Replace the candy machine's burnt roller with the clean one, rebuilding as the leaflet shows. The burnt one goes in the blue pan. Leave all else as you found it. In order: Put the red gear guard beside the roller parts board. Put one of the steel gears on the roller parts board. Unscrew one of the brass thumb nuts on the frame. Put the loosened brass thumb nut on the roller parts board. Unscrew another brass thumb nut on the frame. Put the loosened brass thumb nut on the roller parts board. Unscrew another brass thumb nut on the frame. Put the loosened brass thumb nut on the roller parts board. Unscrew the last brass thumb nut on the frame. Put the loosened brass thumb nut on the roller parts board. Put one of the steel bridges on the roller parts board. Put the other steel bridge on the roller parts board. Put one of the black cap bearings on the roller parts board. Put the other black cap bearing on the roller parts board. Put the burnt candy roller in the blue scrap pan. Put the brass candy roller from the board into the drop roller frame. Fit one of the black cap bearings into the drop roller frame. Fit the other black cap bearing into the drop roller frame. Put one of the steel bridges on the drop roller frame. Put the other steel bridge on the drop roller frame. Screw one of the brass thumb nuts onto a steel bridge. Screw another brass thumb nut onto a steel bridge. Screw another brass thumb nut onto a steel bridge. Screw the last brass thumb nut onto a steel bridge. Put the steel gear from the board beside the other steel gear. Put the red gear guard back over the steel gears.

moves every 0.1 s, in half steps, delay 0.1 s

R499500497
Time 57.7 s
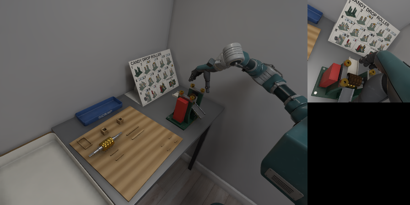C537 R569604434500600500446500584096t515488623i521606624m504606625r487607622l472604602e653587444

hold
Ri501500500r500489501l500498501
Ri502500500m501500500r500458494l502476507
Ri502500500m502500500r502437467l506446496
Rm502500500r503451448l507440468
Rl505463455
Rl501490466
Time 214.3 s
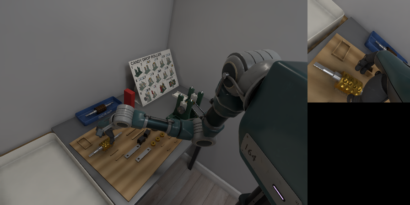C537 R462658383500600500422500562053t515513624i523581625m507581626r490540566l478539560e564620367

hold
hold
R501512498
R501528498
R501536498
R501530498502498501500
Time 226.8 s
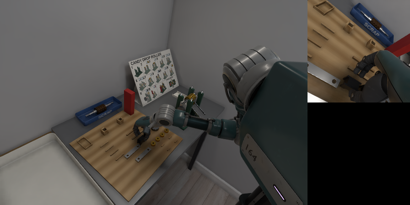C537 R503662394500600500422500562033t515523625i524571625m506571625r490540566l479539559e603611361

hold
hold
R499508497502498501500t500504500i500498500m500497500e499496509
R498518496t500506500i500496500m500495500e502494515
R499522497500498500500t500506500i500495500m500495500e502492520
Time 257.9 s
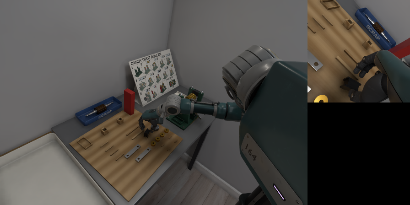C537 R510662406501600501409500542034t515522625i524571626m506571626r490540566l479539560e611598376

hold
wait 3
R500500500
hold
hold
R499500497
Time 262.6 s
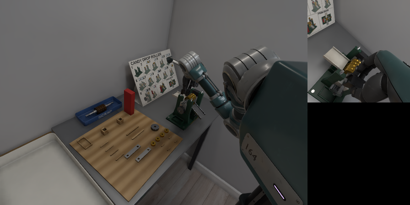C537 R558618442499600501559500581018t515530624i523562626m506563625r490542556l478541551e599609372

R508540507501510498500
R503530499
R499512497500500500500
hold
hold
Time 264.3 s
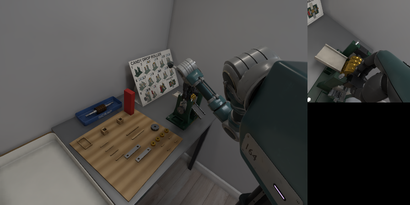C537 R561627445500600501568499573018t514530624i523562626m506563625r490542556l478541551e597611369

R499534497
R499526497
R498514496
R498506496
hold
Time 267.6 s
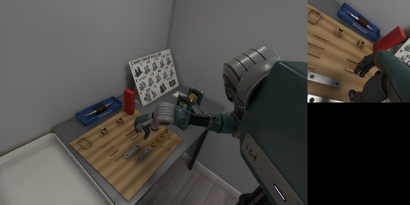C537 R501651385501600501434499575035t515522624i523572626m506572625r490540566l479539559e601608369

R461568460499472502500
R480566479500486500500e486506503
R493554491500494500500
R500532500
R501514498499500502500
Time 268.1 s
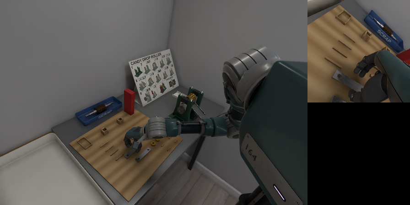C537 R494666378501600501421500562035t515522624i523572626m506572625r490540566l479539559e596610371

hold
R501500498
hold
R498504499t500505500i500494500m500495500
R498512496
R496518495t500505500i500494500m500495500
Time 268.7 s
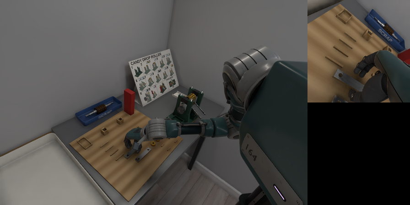C537 R494667378500600501421500562033t515523624i523571626m506571626r490540566l479539559e596611371

R498516496t500505500i500494500m500495500
R498512499t500504500i500494500m500495500
Rt500504500i500494500m500494500
Rt499500500i500499500m500494500
Rt500501499i500497499m500499499
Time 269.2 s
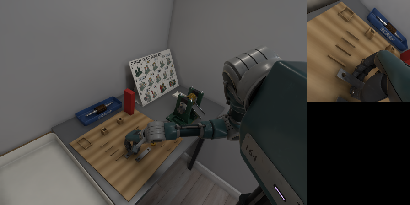C537 R493670378500600501421499562018t515529625i524562626m506562626r490540566l479539559e595611369

Rt500510497i499494498m500497498r500500499
Rt501518495i499491497m500494497r500500497l500500497
Rt502523493i498488496m500490496
Rr500500497
R502494497r500500497l501501498
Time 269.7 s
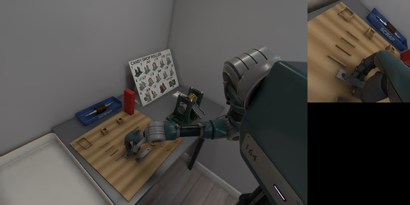C537 R493670378500600501421499562015t515531624i524560626m507561625r490540563l479539557e595612369

R502478497l501501498
R503456502500502500500r500500497l501501498
R508434510500506500500t503521493l500500498
R525428524500514500500r500501497l500500498
R545432545500526500500
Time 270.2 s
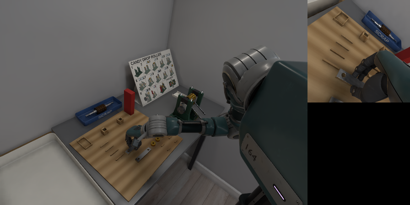C537 R494661379500600500423500564015t515531624i523560626m507561625r490540559l479540553e596610371

R566438565500536500500l500501498e545476499
R578436576501544498500r499501498e547474495
R584434582501546498500e546474493
R583434584500548500500e539478489
R583434584500548500500e533480492
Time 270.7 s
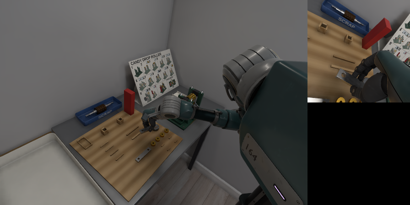C537 R512644397500600500449500586015t515531624i523560626m507561625r490542556l478541551e607605369

R583434584501548498500e526482495
R582434586501548498500e519486500
R582436586501548498500e511488504
R582440586501548498500e508490510
R585446588501548498500e503490514
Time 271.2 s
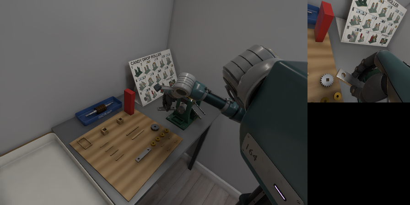C537 R535627420500600501492499600015t515531624i523560626m507561625r490542556l478541551e614600368

R588460592500548500500e502492515
R591476594500548500500e501494514
R593490595501548498500e498496515
R593496597501548498500e493494519
R592498596503548499500e489492526
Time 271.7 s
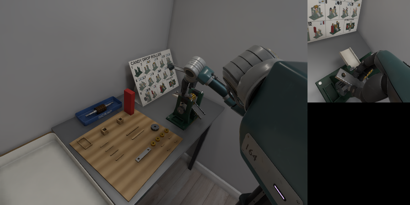C537 R559621444500600500533500595015t515531624i523560626m507561625r490542556l478541551e614598371

R592498596503548499500e486490536
R587500589501544498500e484490539
R574498579501540498500e483488541
R554504558501530498500
R533514534502518497500
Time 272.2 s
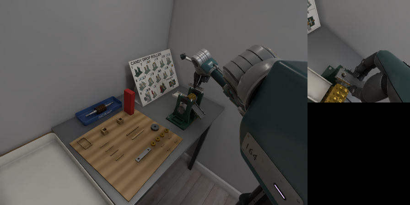C537 R579621465499600500564500577015t515531624i523560626m507561625r490542556l478541551e611596380

R515518514501508498500
R505510503
R500502500
R498498499503500499500
hold
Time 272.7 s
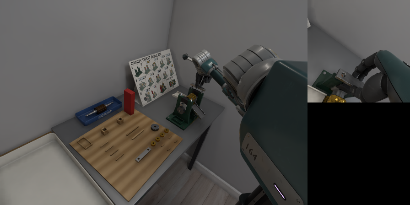C537 R582624467500600501566500575015t515531624i523560626m507561625r490542556l478541551e610596380

hold
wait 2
R498498496
R496498495
hold
Rt504521492r500501500
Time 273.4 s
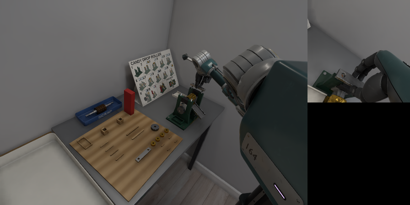C537 R581624467500600501566499575015t515531624i523560626m507561625r490542556l478541551e610596380

hold
hold
R498504499
R500508500
R500512500
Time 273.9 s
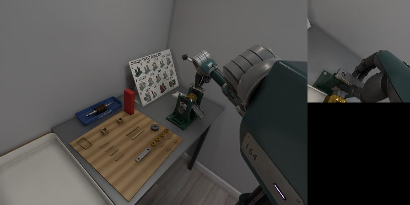C537 R581624468500600501566499575015t517531624i524561626m507561625r490542556l478541551e610596380

R499510497
hold
hold
hold
R499508497t502520493m498490495
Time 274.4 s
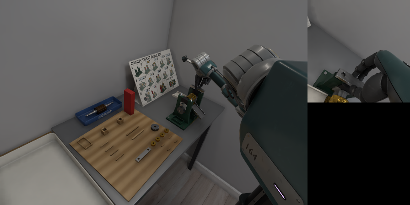C537 R581626468500600501566499575015t516531624i524561626m507561625r490542556l478541551e610597379

R499516497
R498518496
R498512496
hold
hold
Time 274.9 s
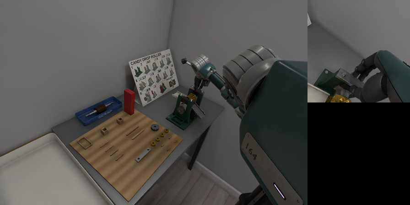C537 R581629468500600502566499575015t516531624i523561626m505561625r490542556l478541551e609598378

Rt501516495i499491497m500493497
Rt500505499i500497499m500497499
R499498497t500499500i500501500m500501500
R499494497t500499500m500501500
R498478496t500499500i499502500m500502500
R496460495t500498500i500502500m500502500
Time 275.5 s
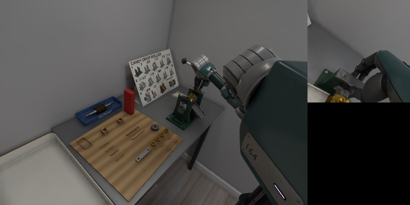C537 R582629468500600501566499575019t516529624i524563626m505563625r490542556l478541551e609598378

R487454483500494500500t500495500i500507500m500505500r500499501l500499501
R474464466500486500500t500493500i500509500m500508500r500499504l501498503
R456480441500474500500m501507500l500498505e519498479
R439492422500464500500t499497500r500499507
R428500406498458499500
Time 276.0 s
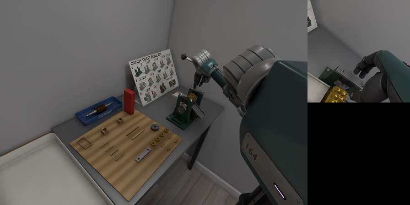C537 R577621462500600502559499581033t516523624i523571626m506570625r490541560l479539554e612597377

R420500396498454499500r500499504l501500502
R416500394500452500500r500500502e520504463
R414500393500450500500l501500502e519500467
R416504394500450500500l500500502e515498471
R416512394499450502500e510500476
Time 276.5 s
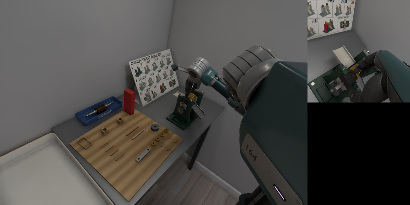C537 R555621435501600502520498598036t515522624i523572626m506572625r490540566l479539558e618598365

R418528395497450501500
R420544399498450499500
R423554403500450500500
R424562404499450502500
R426564405499450502500
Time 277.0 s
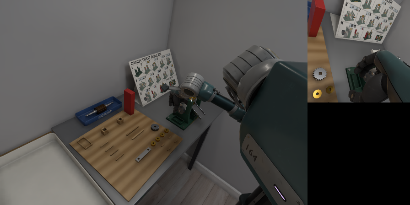C537 R537629412501600502481499598036t515522624i523572626m506572625r490540566l479539559e619599360

R425566407499450502500e496496519
R425564407500450500500e493484559
R429566409500450500500e480492560
R430564410500452500500e468512539
R434564412499456502500
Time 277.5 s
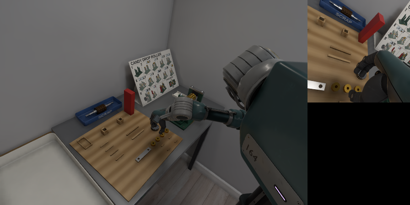C537 R519645390500600502441499581036t515522624i523572626m506572625r490540566l479539559e616599365

R445568428499464502500
R461572451498474499500
R479568476500486500500
R492556490
R499534497
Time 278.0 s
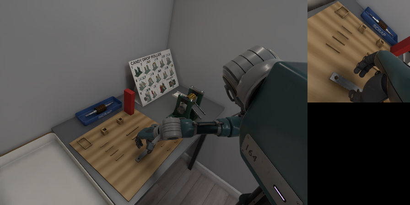C537 R507662375500600501422500562036t515522624i523572626m506572625r490540566l479539559e608605367

hold
hold
R501500498
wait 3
R500500500
hold
hold
R501500498
hold
hold
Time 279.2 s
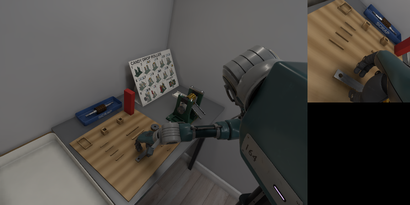C537 R507667375500600501421499562036t515522624i523572626m506572625r490540566l479539559e608606365

R499508497t500505500i500493499m500495500
R498518496500502500500
R498520496i500494500m500495500
R498516496500502500500t500504500i500496500m500495500e495502501
Rt500504500i500495500m500495500
Rt500504500i500495500m500495500
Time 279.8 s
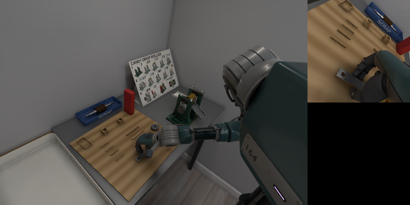C537 R507670374500600501422499563023t515527624i523565626m506565625r490540566l479539559e608607364

Rt500505500i500495500m500495500
R500502500500500500500t500505500i500494500m500495500
Rt501505499i500498499m500498499
Rt501513496i499495498m500495497r500500498l500500499
Rt502521493i498492497m499492496r500500497l501500497
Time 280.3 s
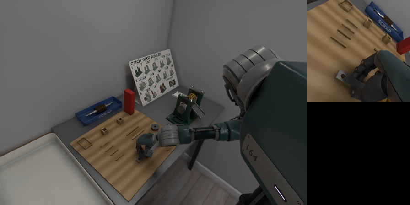C537 R507670374500600501422500563017t515528625i524560626m506560626r490540566l479539559e608606365

R498500499t502523492i498490496m499491495
R498488499i498489496m499490496r500500497l501501497
R500470500r500500497
R505446503500504500500m500490496l500500498
R510432511500510500500r500500497l500500498
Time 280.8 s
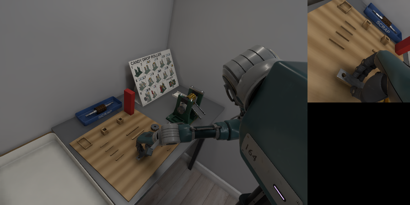C537 R507667375500600501422500563015t515530624i523560625m506560625r490540561l479540555e608606365

R523432528500522500500
R539438549500534500500r500501497l500501498e523478512
R554440569500548500500e526472518
R562436583501556498500e524476507
R567432586501560498500r500501499l500501499e520478505
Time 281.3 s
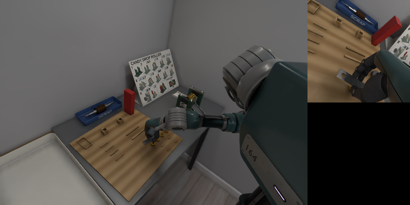C537 R516650386499600500443499582015t515530624i523560625m507560625r490541557l479541552e613601367

R566430585501562498500e516478516
R566432585501562498500e509486517
R566432588500562500500r499501499e499498506
R566432588500562500500e490508506
R566432588501562498500e480512514
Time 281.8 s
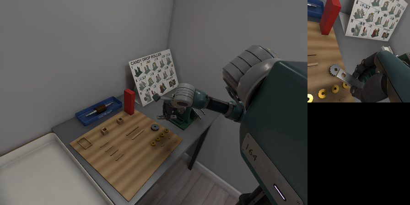C537 R533633408499600500492500600015t515530624i523560625m507560625r490542556l478542551e617597368

R570440590501562498500e473512521
R572452594501564498500e471512525
R573470597501562498500e472510528
R571484596501560498500e471506529
R564496584501552498500e475504527
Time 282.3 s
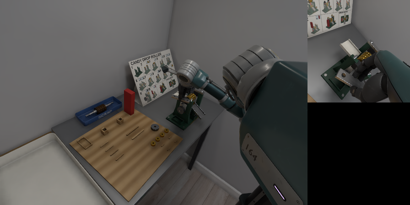C537 R551621431500600501544500590015t515530624i523560625m507560625r490542556l478542551e612600372

R550500569501542498500e478502524
R532512544501528498500e484502516
R516518524501516498500
R508516507
hold
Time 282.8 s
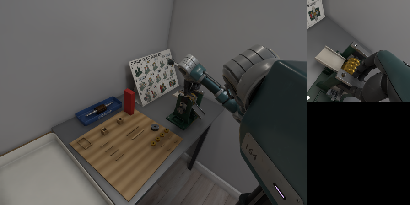C537 R561623444500600501567499575015t515530624i523560625m507560625r490542556l478542551e607601376

hold
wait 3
R497498498
hold
hold
hold
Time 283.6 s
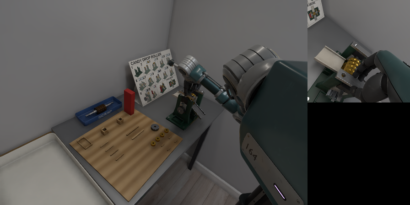C537 R561624445501600501566499575015t515530624i523560625m507560625r490542556l478542551e607601376

R498504499
R499508502
R500512500
R499510497
R499506497
hold
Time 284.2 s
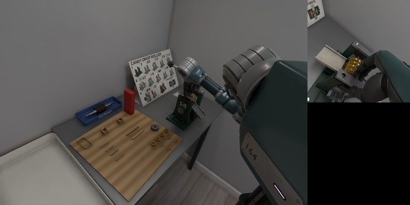C537 R561626445501600501566499575015t515530624i523560625m507560625r490542556l478542551e607601375

hold
Rt501521493i499489496m499489495
hold
R498502496
R498512496
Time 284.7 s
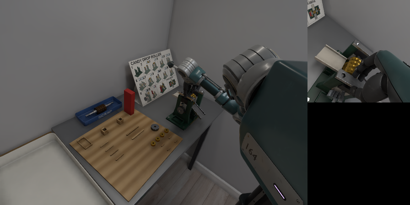C537 R561626445501600501567499575015t515530624i524559625m506560625r490542556l478542551e607601375

R498516496
R499516497
R499510497
hold
hold
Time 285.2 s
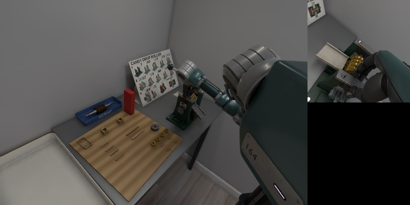C537 R561630445501600501566499575015t514530624i524559625m506560625r490542556l478542551e607602374

Rt501511497i499495498m500494497
R498500499t499500500i500499500m500499500
Rt500499500i500501500m500501500
R498496496t500499500i500502500m500502500
R498478496t500499500i500503500m500502500
R496458495502498501500t500498500i500503500m500503500
R489454487502488501500t500493500i500509500m500509500r500500503l500499501e508486514
